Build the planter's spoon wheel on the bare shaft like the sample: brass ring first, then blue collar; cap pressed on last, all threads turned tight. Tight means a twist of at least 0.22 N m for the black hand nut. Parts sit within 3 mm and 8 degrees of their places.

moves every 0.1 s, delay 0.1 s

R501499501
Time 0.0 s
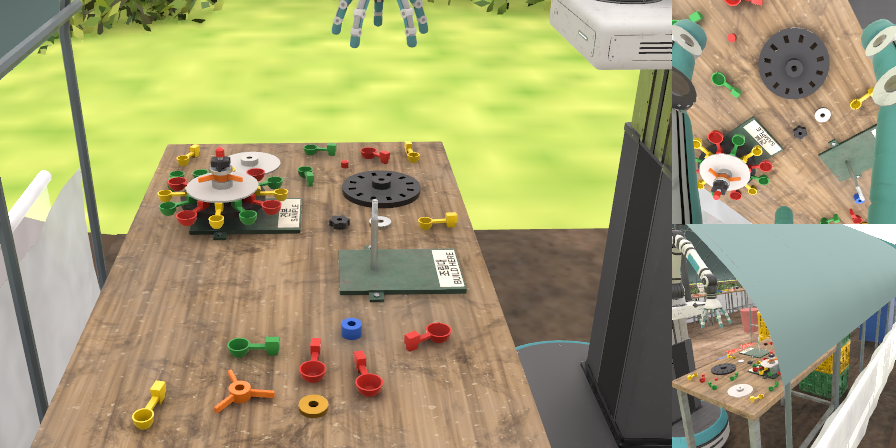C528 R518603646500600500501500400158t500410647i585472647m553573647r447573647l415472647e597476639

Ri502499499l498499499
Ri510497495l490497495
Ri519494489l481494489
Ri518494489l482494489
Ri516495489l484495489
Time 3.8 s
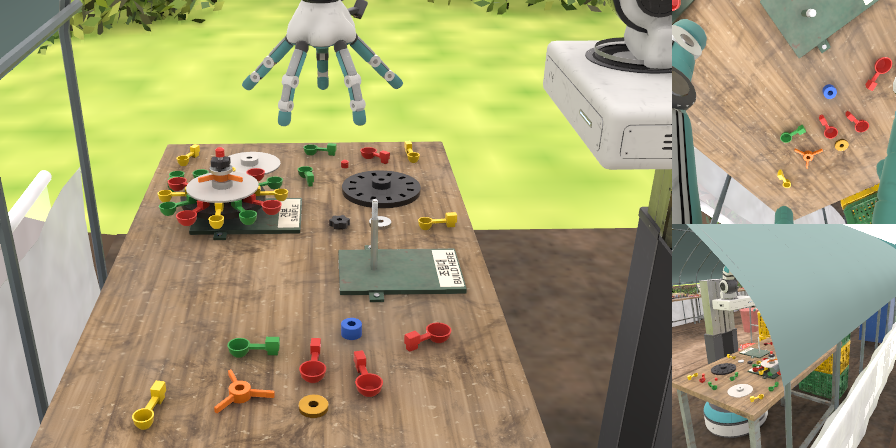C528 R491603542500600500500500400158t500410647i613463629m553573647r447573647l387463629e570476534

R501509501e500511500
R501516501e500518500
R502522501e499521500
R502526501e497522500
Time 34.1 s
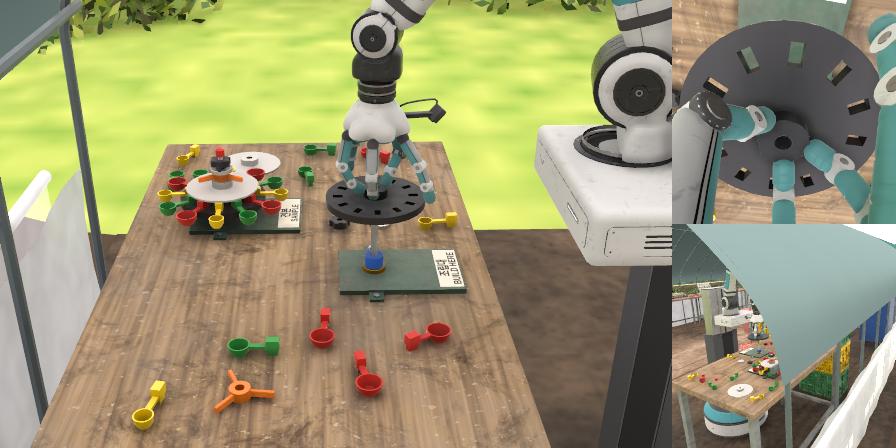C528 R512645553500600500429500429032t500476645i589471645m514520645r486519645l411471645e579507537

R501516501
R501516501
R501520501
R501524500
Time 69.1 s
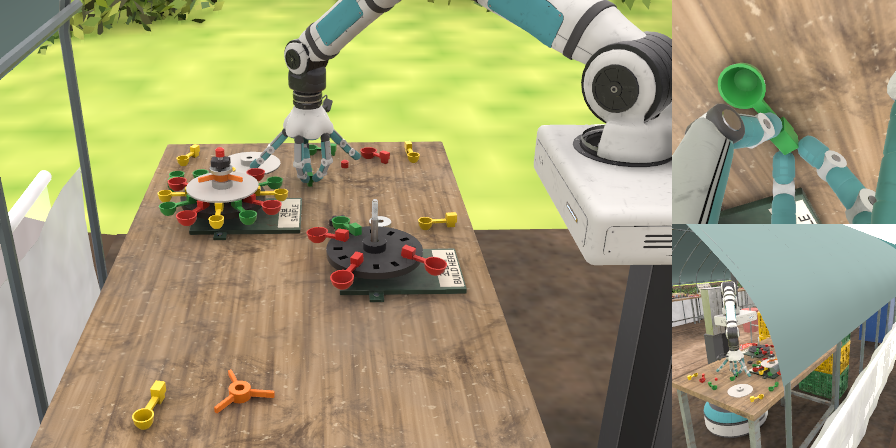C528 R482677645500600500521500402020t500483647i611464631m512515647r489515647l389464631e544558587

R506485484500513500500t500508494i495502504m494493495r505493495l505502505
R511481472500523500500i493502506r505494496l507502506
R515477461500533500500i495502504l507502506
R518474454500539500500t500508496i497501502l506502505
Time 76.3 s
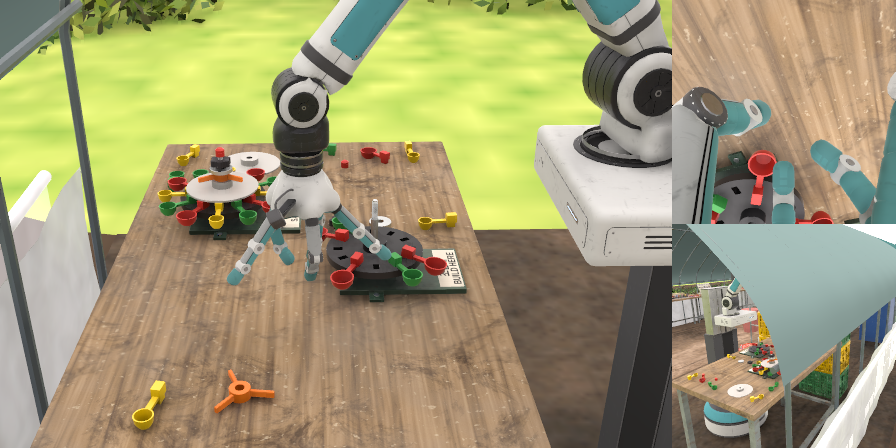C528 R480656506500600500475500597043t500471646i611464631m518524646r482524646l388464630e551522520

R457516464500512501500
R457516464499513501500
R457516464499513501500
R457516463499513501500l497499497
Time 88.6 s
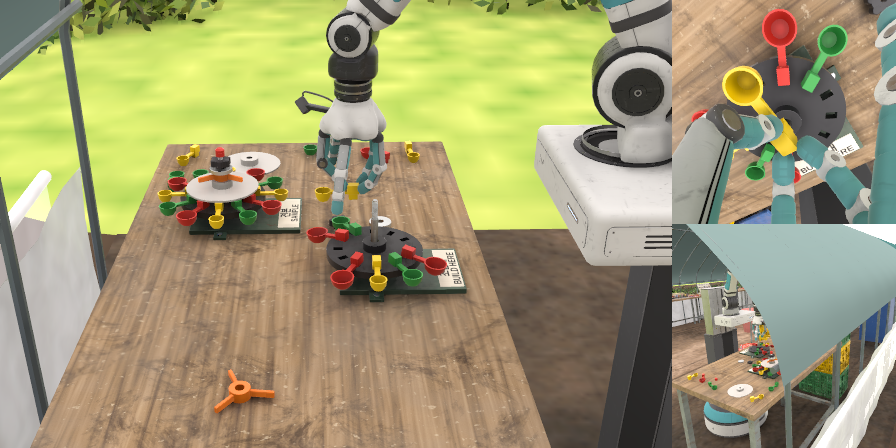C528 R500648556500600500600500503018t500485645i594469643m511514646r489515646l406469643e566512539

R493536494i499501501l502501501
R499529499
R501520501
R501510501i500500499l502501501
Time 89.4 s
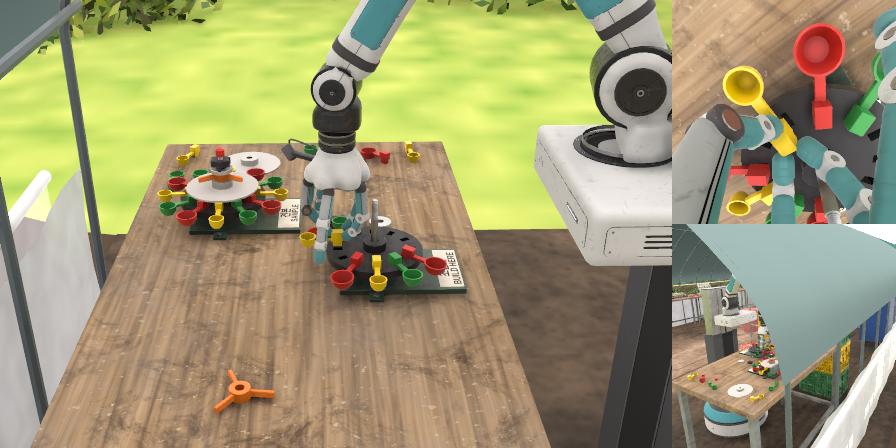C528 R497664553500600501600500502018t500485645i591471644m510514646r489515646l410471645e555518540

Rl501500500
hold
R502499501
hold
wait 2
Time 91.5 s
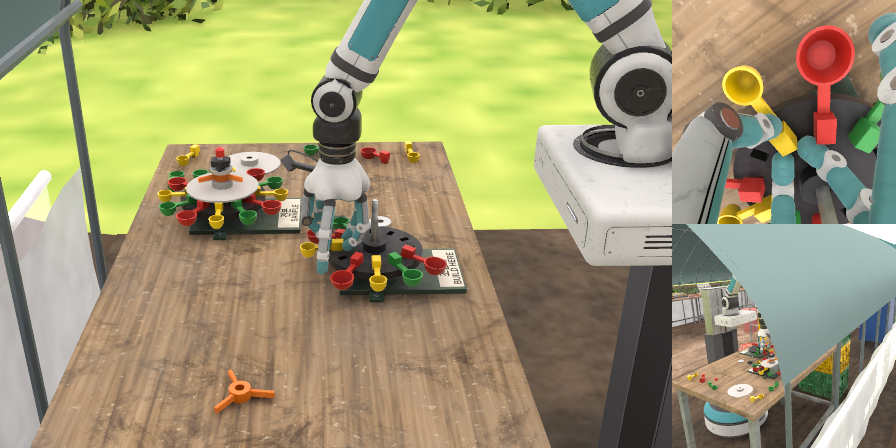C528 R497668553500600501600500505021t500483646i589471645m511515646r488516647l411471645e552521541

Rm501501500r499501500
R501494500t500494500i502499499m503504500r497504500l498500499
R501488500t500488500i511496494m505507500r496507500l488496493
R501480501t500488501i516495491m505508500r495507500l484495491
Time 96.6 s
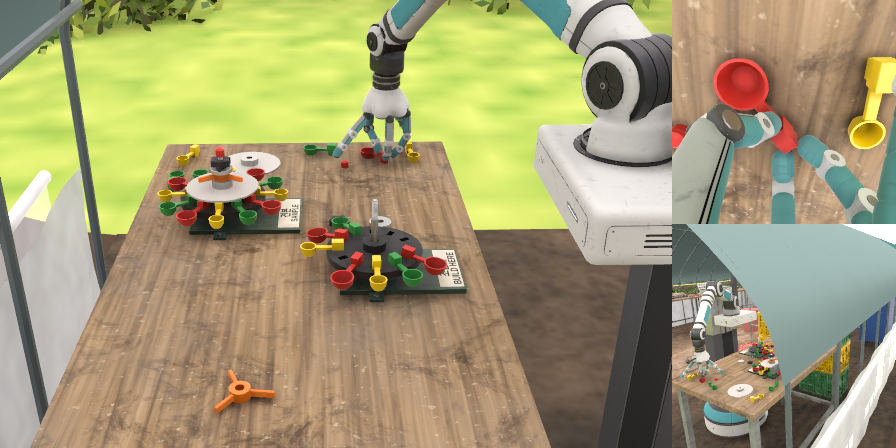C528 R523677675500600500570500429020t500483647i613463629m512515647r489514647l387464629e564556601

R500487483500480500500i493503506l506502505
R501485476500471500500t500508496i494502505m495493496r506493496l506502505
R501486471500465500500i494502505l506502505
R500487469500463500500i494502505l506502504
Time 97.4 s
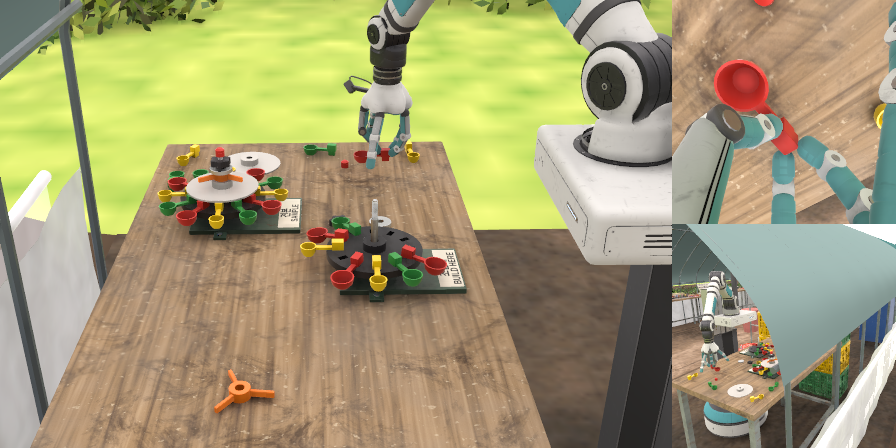C528 R523668654500600500600500510018t500484646i600468640m511514646r489514646l402468640e565538589

R501492469500462500500i500499500r506494496l507502504
R500493469500462500500
R500494469500461500500i504499497l504501502
R500494470499461500500
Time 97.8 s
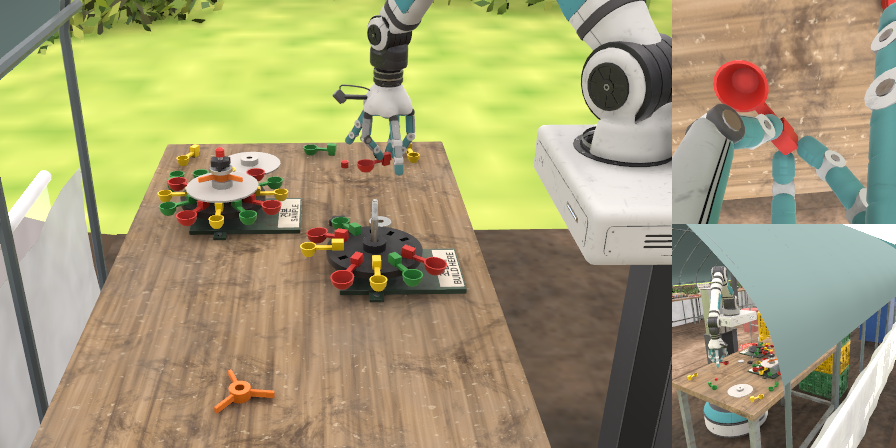C528 R522666641500600501579500562018t500484646i598468641m511515647r489514646l409470644e565530582

R500494470499461500500
R500495469500461500500
R500495469500461500500
R500495469500461500500
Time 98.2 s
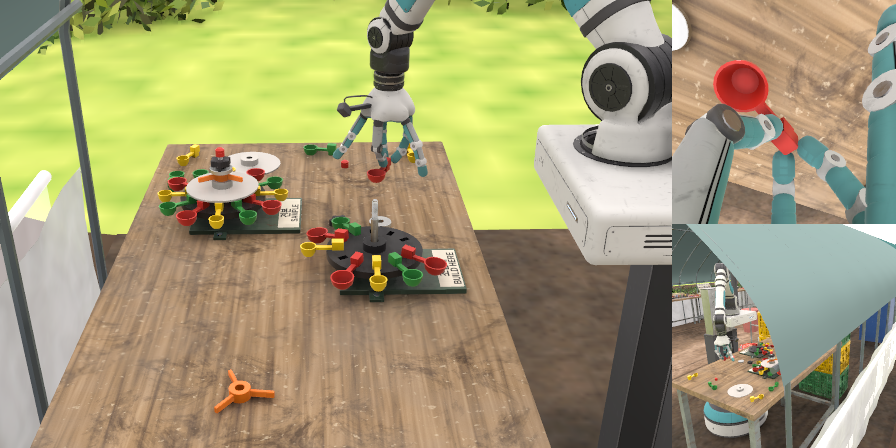C528 R522664628500600500532500595018t500484646i595469643m511515647r489514646l411471645e566525575

R500495470500461500500
R500495470499460500500
R500495470499460500500
R500496469500460500500
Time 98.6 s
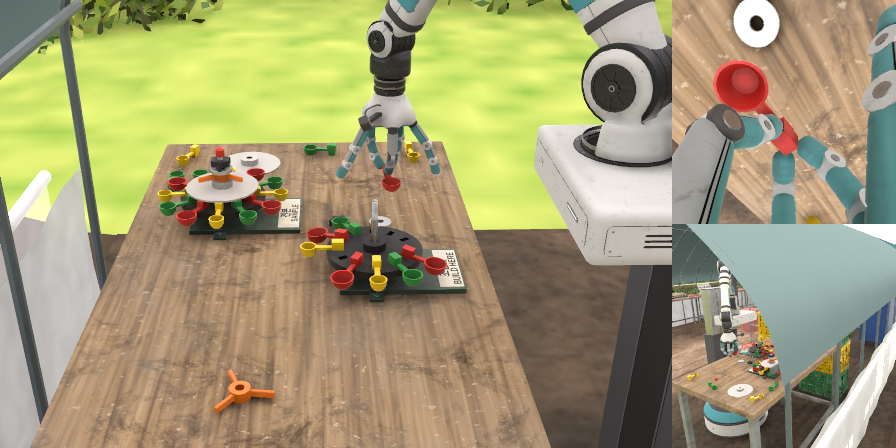C528 R521662616500600500474500597018t500484646i595469643m511515647r489514646l411471645e567521568

R501496469500460500500
R500496470500459500500
R500497470499459500500
R500497470499459500500
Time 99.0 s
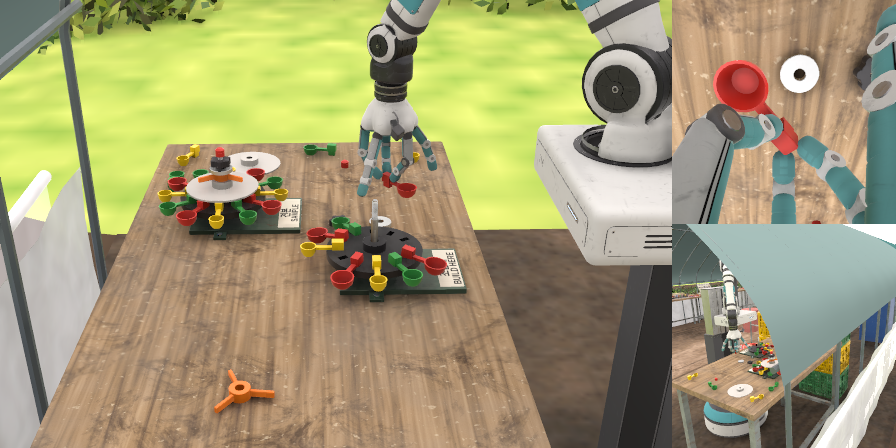C528 R521661603500600500424500565018t500484646i595469643m511515647r489514646l411471645e568517561

R500497470500459500500
R500498470500458500500
R500499469500458500500
R500499470499458500500
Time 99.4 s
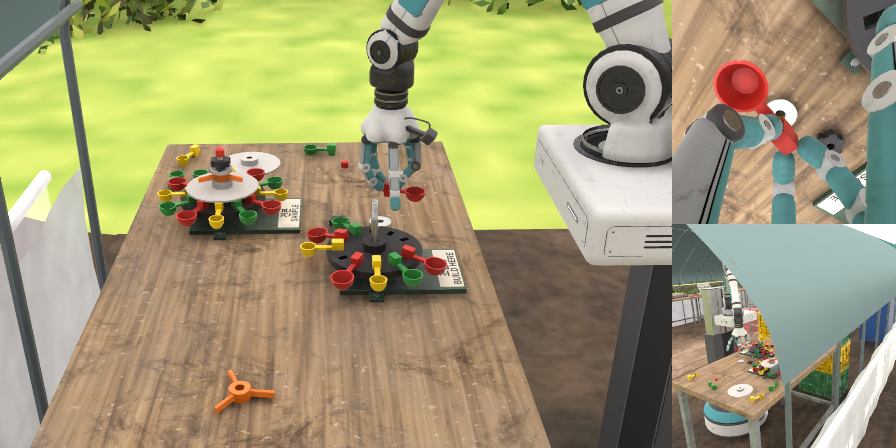C528 R520660590500600500400500510018t500484646i595469643m511515647r489514646l411471645e569514555

R500500470499458500500
R500501470500458500500
R501503470500458500500
R500505472500459500500
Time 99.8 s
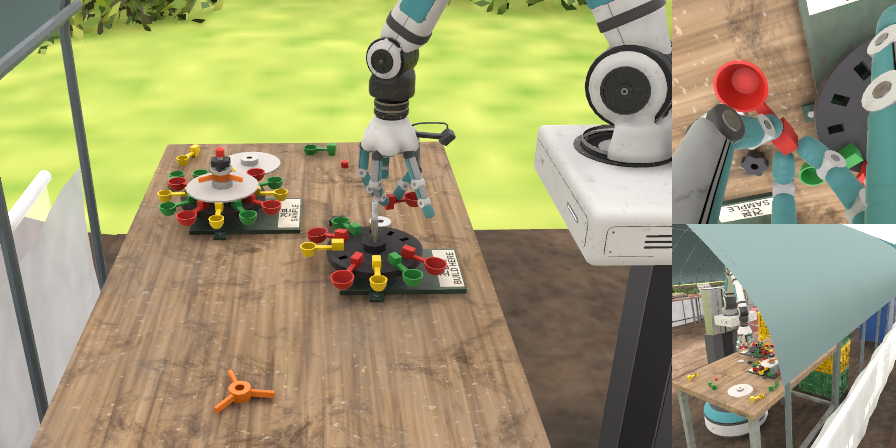C528 R520661577500600500413500450018t500484646i595469643m511515647r489514646l411471645e569513549

R500506474499462500500m493494495r506495496
R500505480499471500500
R501504488500482501500
R501502495500492501500
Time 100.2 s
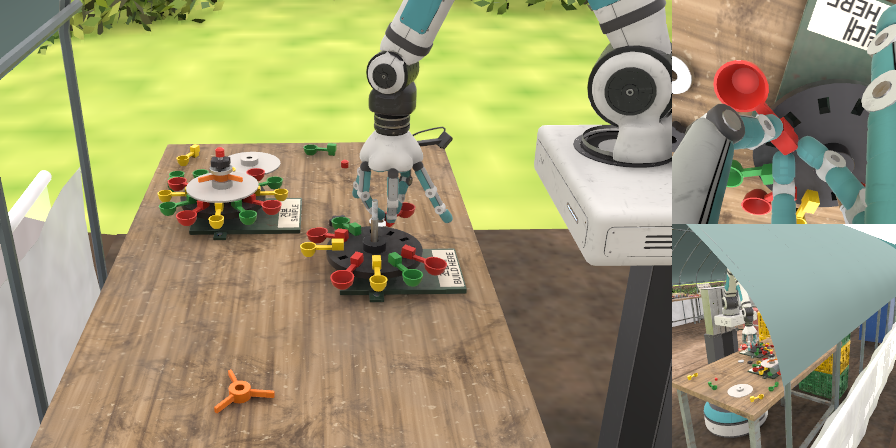C528 R520663567501600500447500415018t500485646i595469643m511515646r489514646l411471645e567513546

hold
hold
hold
hold
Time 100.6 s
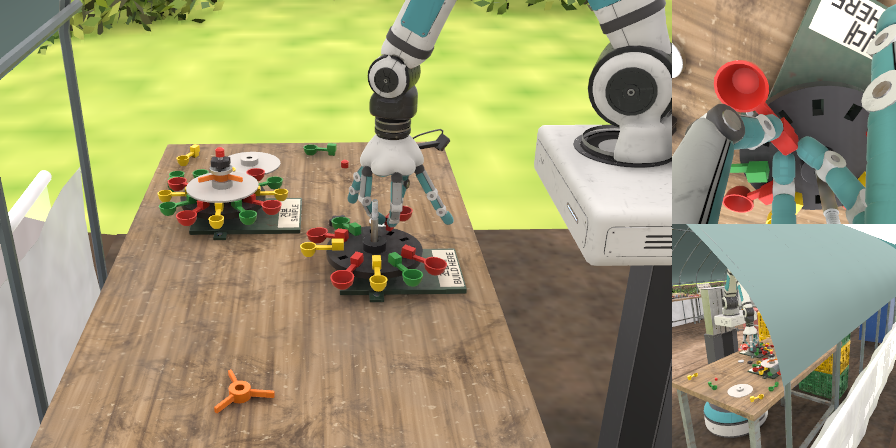C528 R520663566500600500451500413018t500485646i595469643m511515646r489514646l411471645e567513546

hold
R501500502
hold
hold
hold
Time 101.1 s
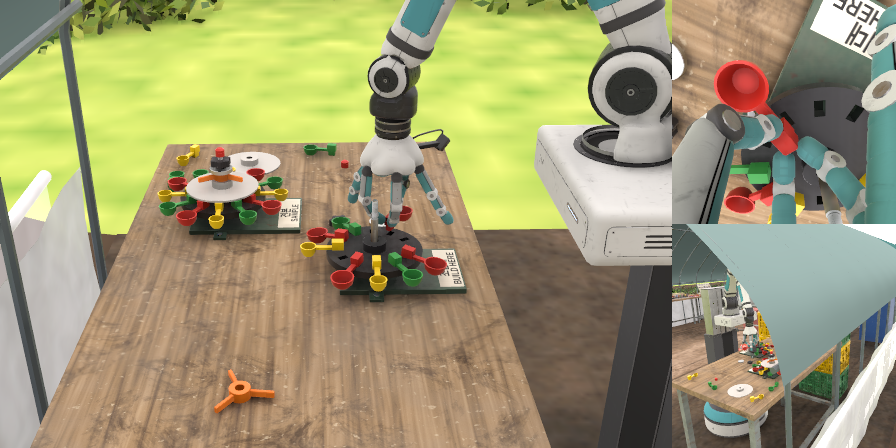C528 R520664567500600500451500413018t500485646i595469643m511515646r489514646l411471645e567513546

R501501500
R502503500
R502506500
R501508500
R500508500
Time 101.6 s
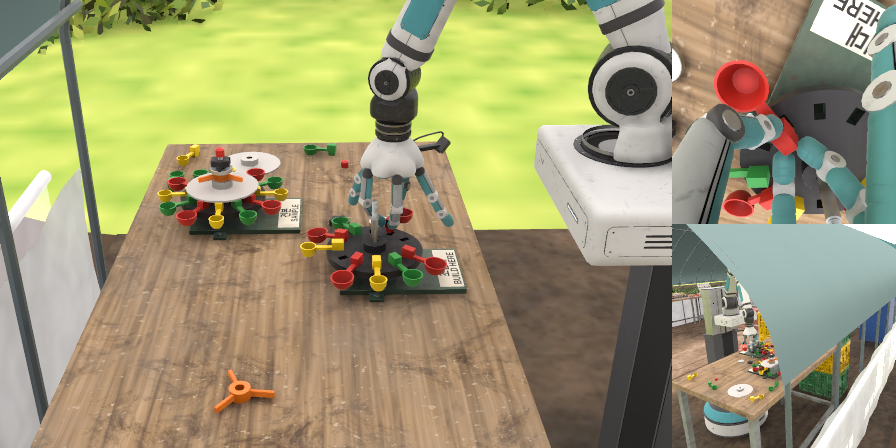C528 R520666567500600500451500413018t500485646i595469643m511515646r489514646l411471645e565514547

R500506500
R501503500
hold
hold
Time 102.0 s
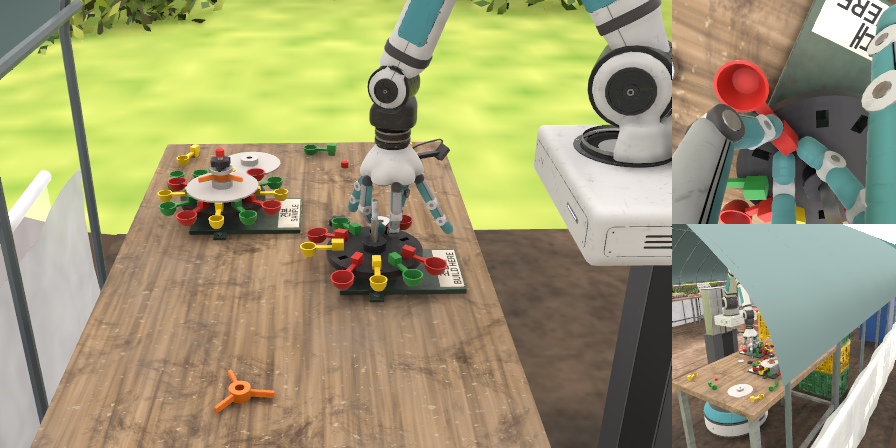C528 R520668567500600500451500413018t500485646i595469643m511515646r489514646l411471645e563515548

R501500501t500506497i504499498m496496497r505496497
Rt500502499i501500499m498499499r502499499
Rt500499500i499500500m500501500r499500500
Rr499500500
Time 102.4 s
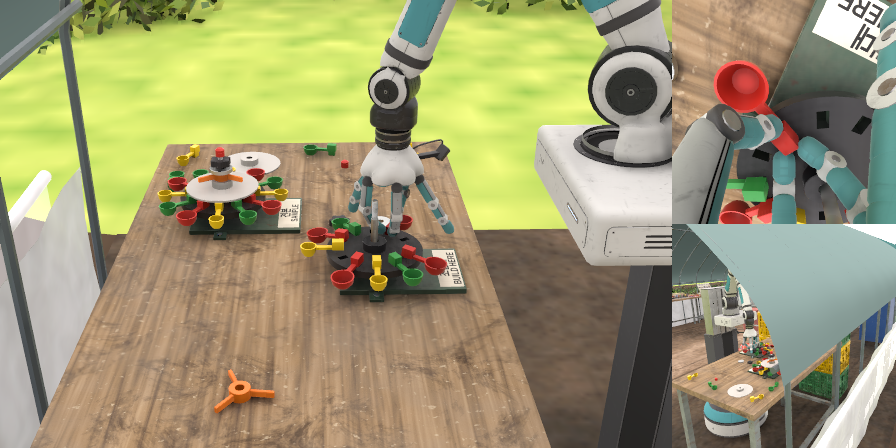C528 R520668567500600500451500413020t500484646i596469642m511516646r489515647l411471645e563515548

Rt500499500i500500501m500501500r500501500
Rt500499500i502500500m500501500r500501500
R501495500t500496500i504499498m502502500r498503500l496499498
R501489501t500490501i507497495m504505500r496505500l489497494
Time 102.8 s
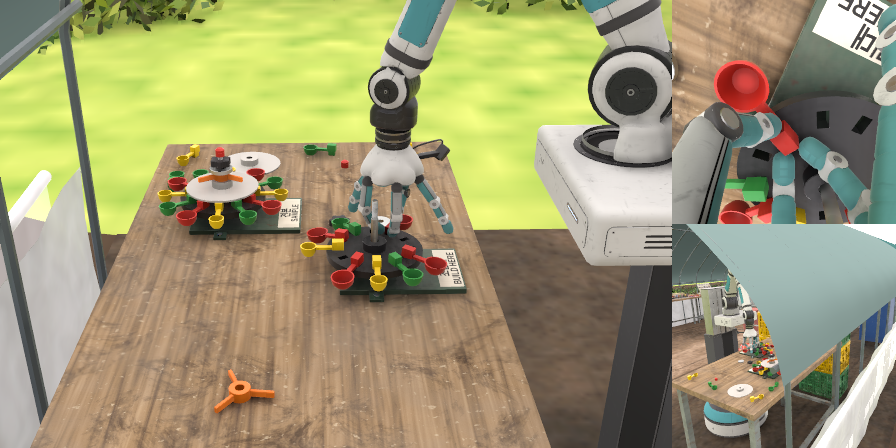C528 R520668567500600500451500413022t500483646i597469642m512517647r488516647l411471645e564515548

R502485508500505500500t500488501i507497495m506507500r495508500l485495491
R504484517500511500500i511496492l485495490
R505486532500522500500t500496500i508498494r497504500l488496491
R507489545500531500500l491497493
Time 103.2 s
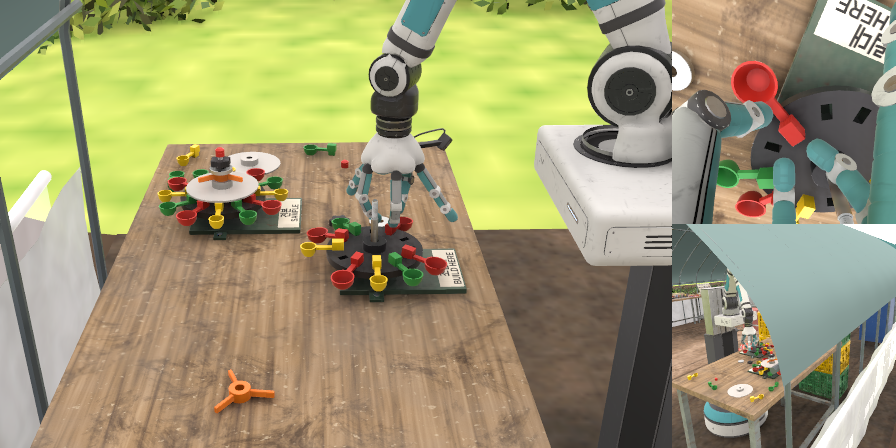C528 R521662572500600500441500419041t500471647i605466636m517523647r484523647l395466636e569513549

R508493555500536500500i504499497
R508496558500538500500i504498496l497499497
R509499558500538499500
R509501558501537499500i504499496l499500499
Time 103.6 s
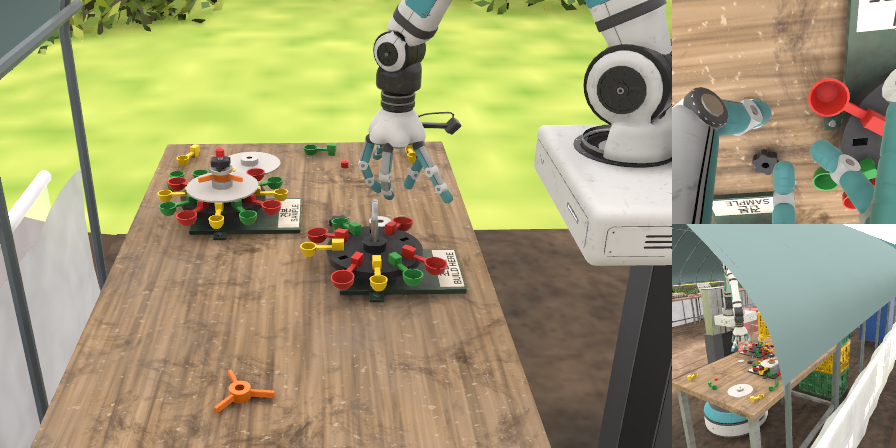C528 R524660595500600499408499461043t500470647i608465633m518524647r482524647l389464630e570515559

R509503558501535500500l497499497
R509504558501535500500
R508505558501534500500
R508506558501533500500
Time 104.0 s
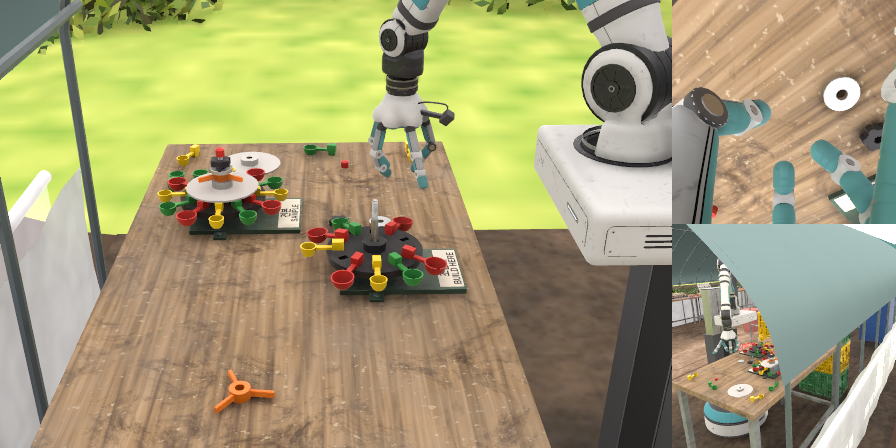C528 R528661620500600499401500513043t500470647i608465633m518524647r482524647l389464631e570521572

R509507558500533500500
R509508557500532500500
R509508557501531500500
R509508557501531500500
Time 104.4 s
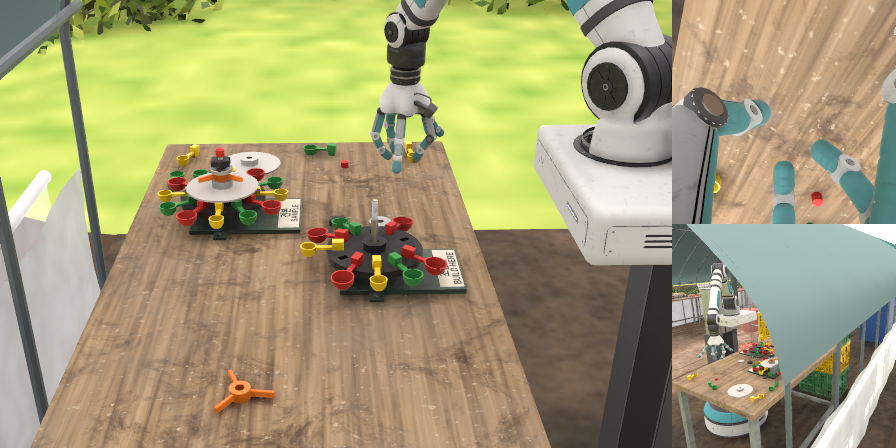C528 R531665644500600499418501557043t500470647i608465633m518524647r482524647l389464631e570531586

R509508558501530500500
R508509557501530500500
R508509557501529500500
R508509555501528500500
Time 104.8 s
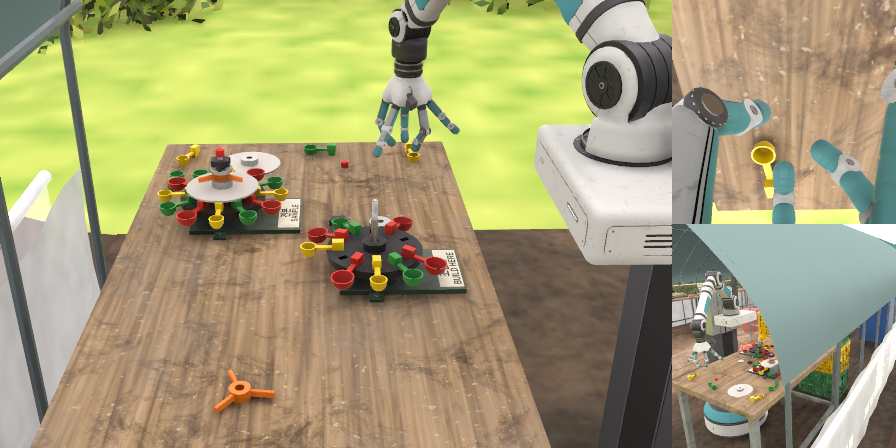C528 R535669669500600499451501587043t500470647i608465633m518524647r482524647l389464631e571546599

R508509548501524500500
R506509538501519500500
R503508522501511500500
R502506509501505500500
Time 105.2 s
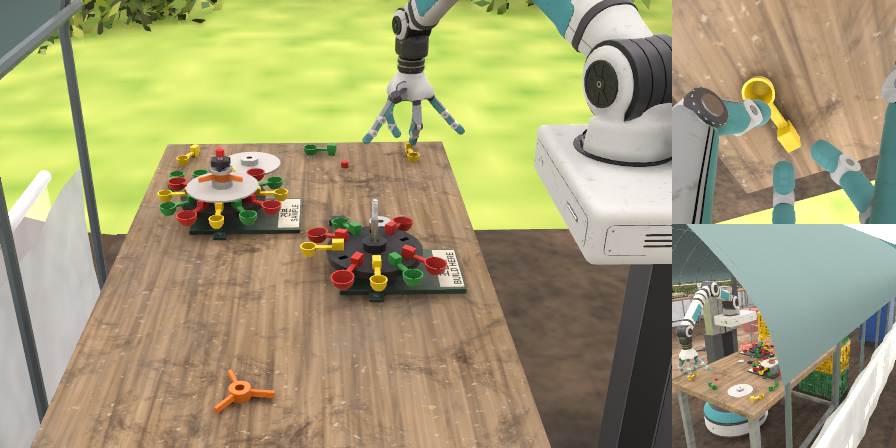C528 R538673688500600499482501598043t500470647i608465633m518524647r482524647l389464631e572561607

R501502502
hold
hold
hold
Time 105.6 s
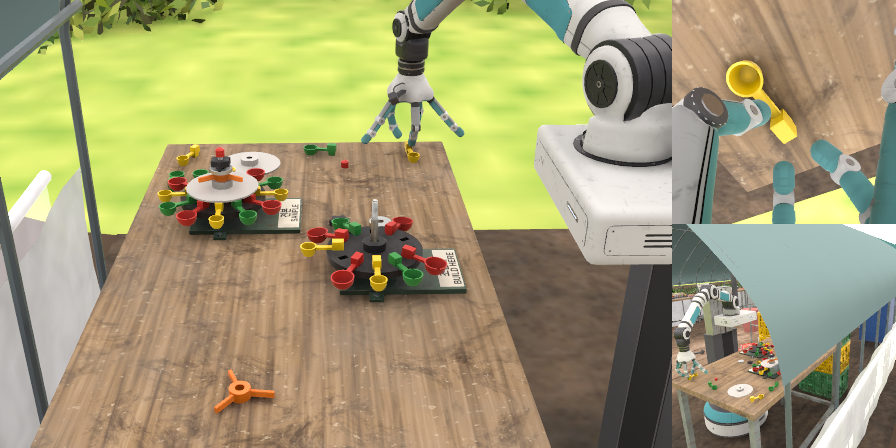C528 R538675690500600500484500599043t500470647i608465633m518524647r482524647l389464631e572562608

hold
hold
R500499498
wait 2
R501498499
hold
R501499499t500502500i504498496m499499500r501498500l498500498
R501504499t500505500m497496500r503496500
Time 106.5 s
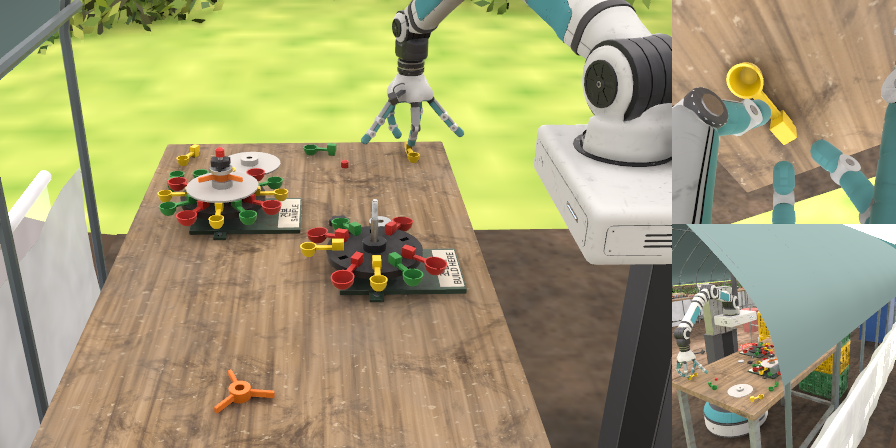C528 R538674690500600500484500599043t500471647i608465633m518524647r482524647l389464631e572561607

R501508499500501500500t500508500m495493500r505493500
R501508500t500510500m493491500r507491500
R501505500t500511500m493490500r507491500
Rt500503498m498497498r502497498l498499498
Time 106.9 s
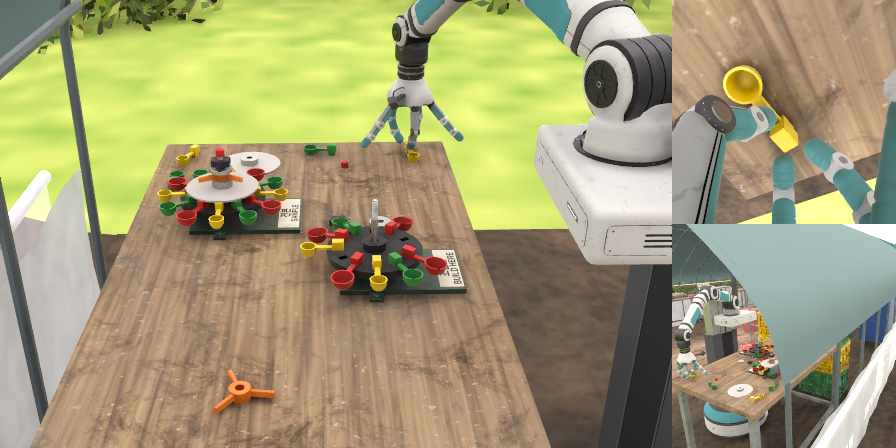C528 R538678690500600499484501599025t500480647i610464632m512517647r488517647l390465632e571564608

Rt500506497i501500499m496495497r504495497l500499500
R500497497t500508495i497501502m495493495r505493495l503501503
R500494493501499500500i494502505m495494496r505494496l506502505
R499490481501497500500i494502504l507502506
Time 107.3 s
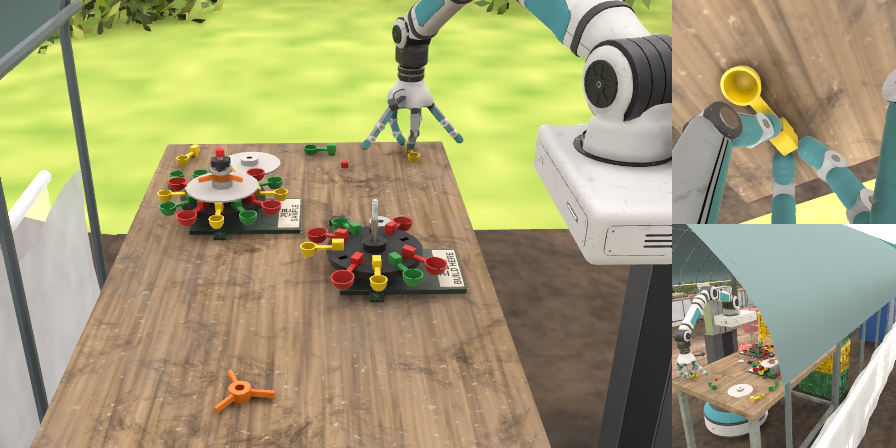C528 R538677689500600500484500599018t500483645i606465635m511514646r489514646l391465633e571562608

R499488467500494500500i497501503l506502505
R498485454500491500500l505501503
R497484445500489500500i500500499l503501502
R496482441499488500500i499500501l502501501
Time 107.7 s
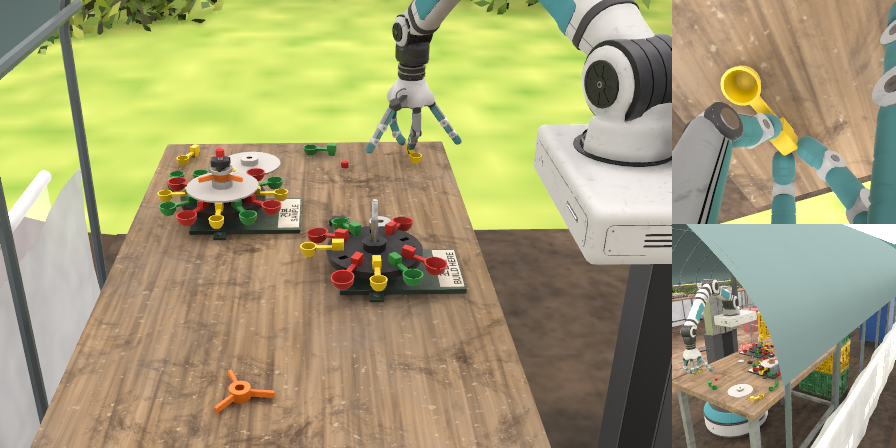C528 R537673674500600501474500597018t500484645i600467640m511514646r490514646l399467639e571545598

R496482440499487500500t500508496i496501503l504502503
R497482440499487500500i494502503r504495497l505502503
R497482440499487500500i498501501
R497481441499486500500
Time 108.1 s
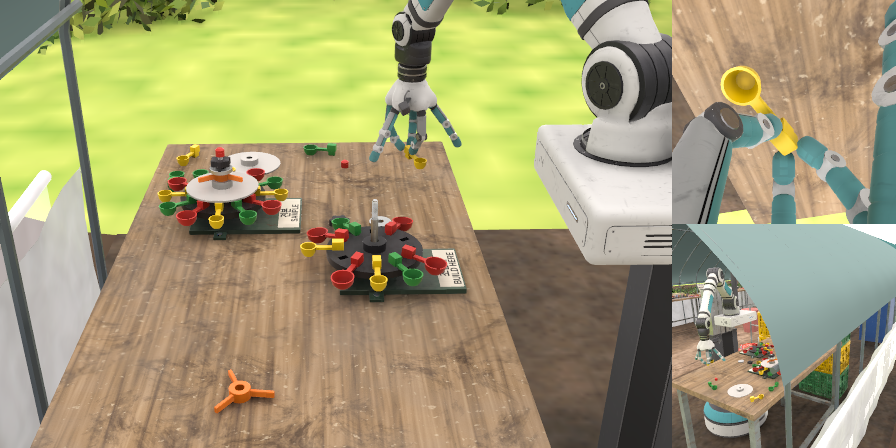C528 R535665649500600500457500590018t500484645i595469643m511514646r490514646l404469642e571529584

R497481441499485500500i498501501l502500501
R497481441500485500500l503501501
R497482440500484500500
R497483440499483500500i497501501l503501501
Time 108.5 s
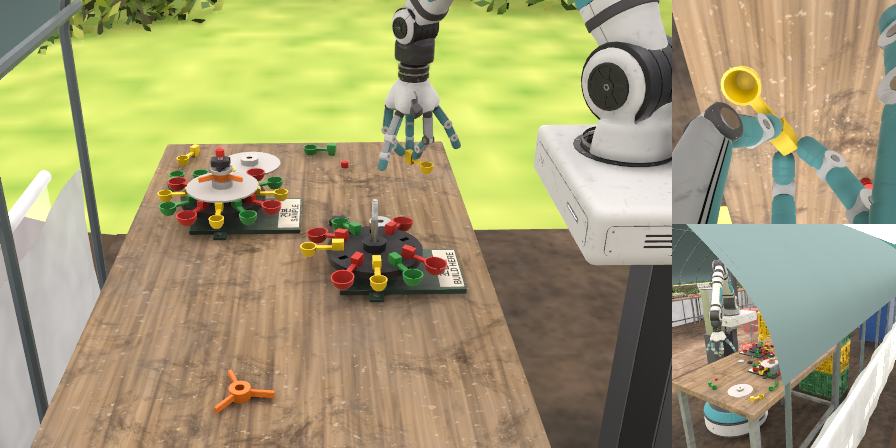C528 R533658624500600501438499578018t500484645i594470643m511514646r490514646l407470644e574517567

R497484441499483500500i497501501l503501501
R496486442499482500500
R496488441499480500500i498501501m496495497
R496491441499479500500
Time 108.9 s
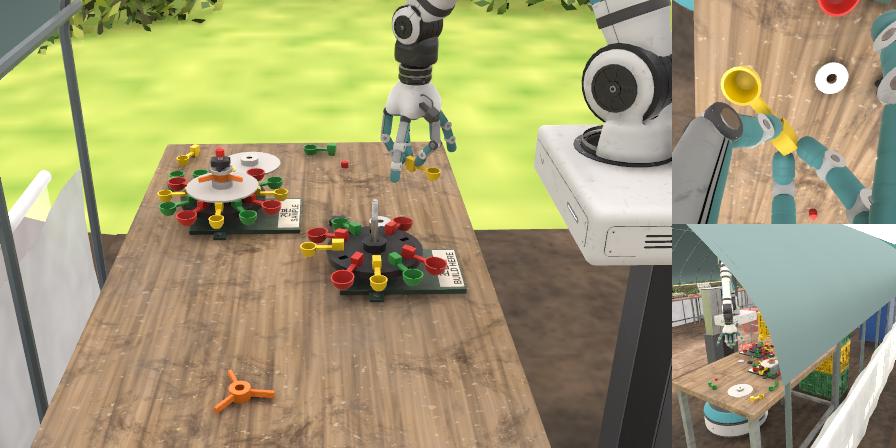C528 R531651599500600501420499560018t500484645i591471644m511514646r490514646l410471645e579510552

R497493441499478500500
R496497442499477500500
R496502442499476500500
R496509445499476500500
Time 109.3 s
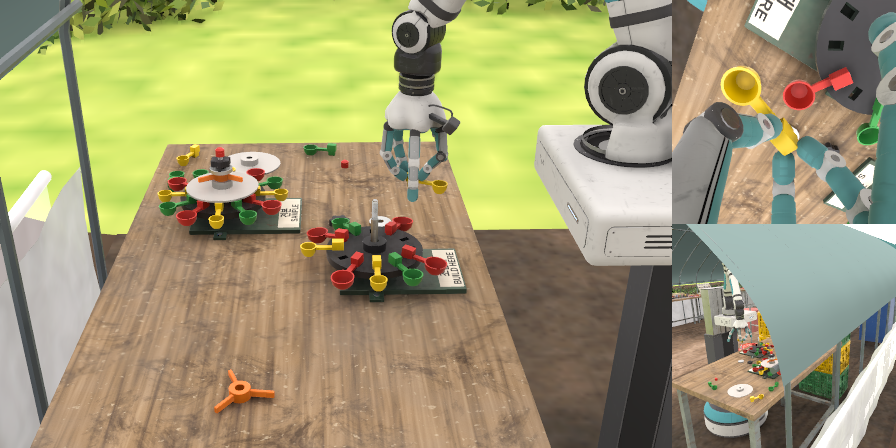C528 R529649574500600501405500530018t500484645i590471645m511514646r490514646l411471645e584506541

R497516449499478500500
R497522462499483500500
R498526476499488500500
R498524490
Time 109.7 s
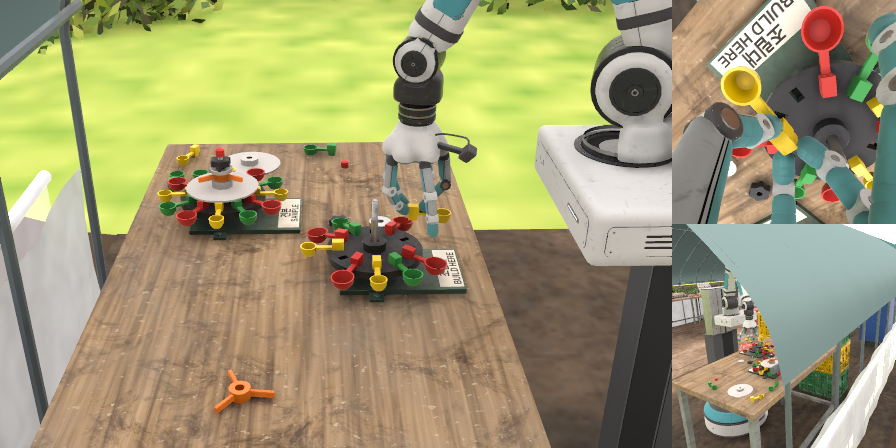C528 R528657555500600501400500502018t500484645i590471645m511514646r490514646l411471645e577508538

R500518498
R500509501
hold
hold
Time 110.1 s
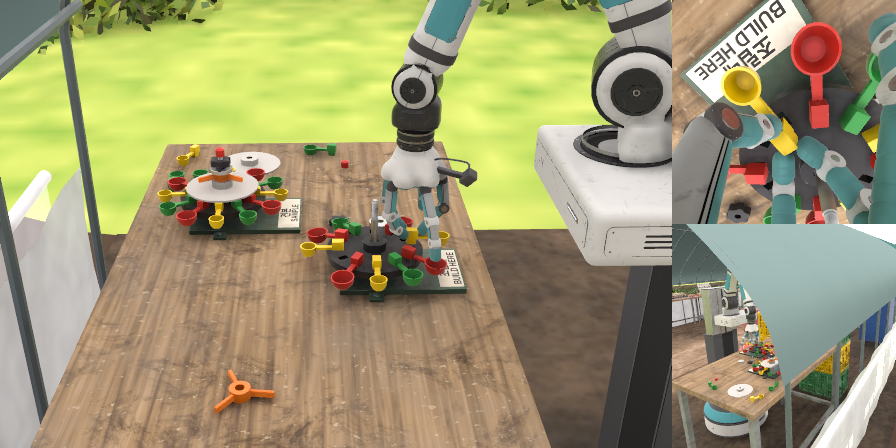C528 R528663553500600500400500499018t500484645i590471645m511514646r490514646l411471645e572510540

R501499500
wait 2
R501500501
R501500502
hold
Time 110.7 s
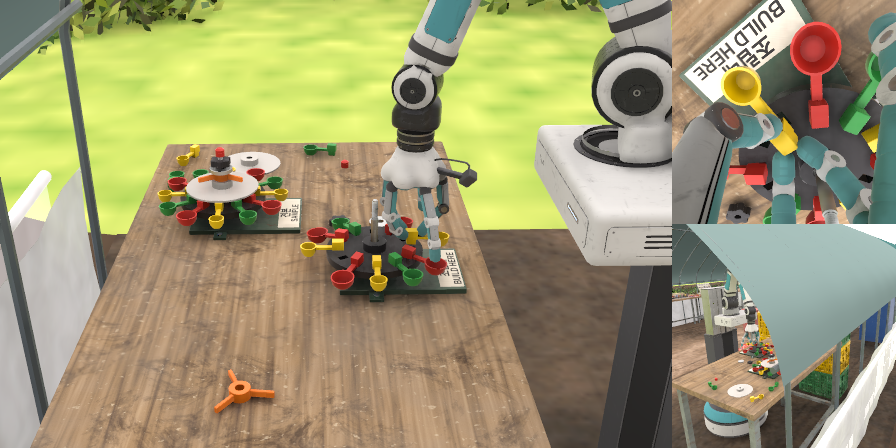C528 R528664553500600500400500499018t500484645i590471645m511514646r490514646l411471645e572510540

hold
hold
R501501501
R501503501
R501506501
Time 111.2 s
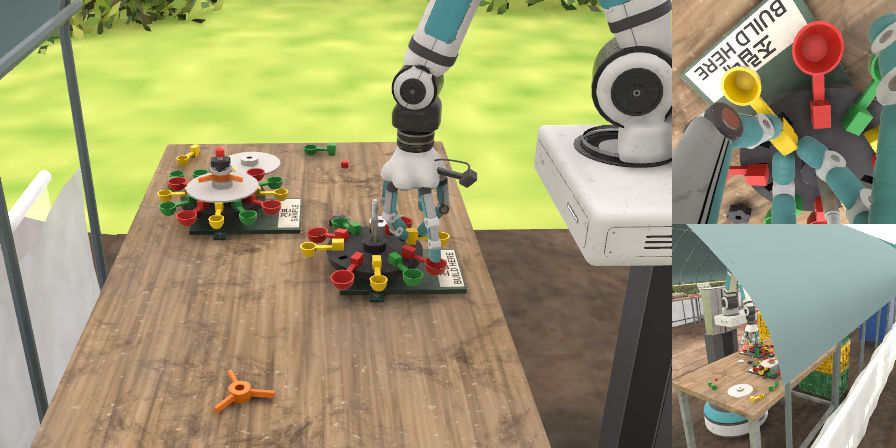C528 R528664553500600500400500499018t500484645i590471645m511514646r490514646l411471645e571510540

R500508500
R500509500
R501507500
R501503501
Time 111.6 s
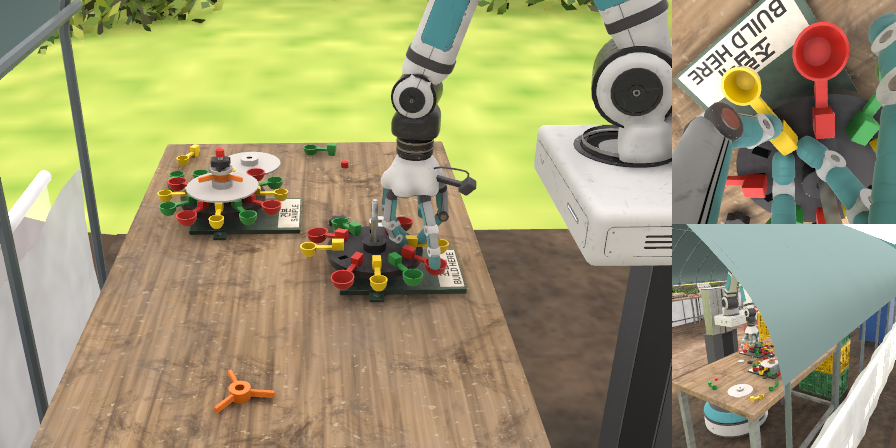C528 R528668553500600500400500499018t500484645i590471645m511514646r490514646l411471645e567512541

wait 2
R501500500
Rt500506497m497496498r504497498
Rt500502499m499499499r501499499
R501500500t500499500m500501500r499500500
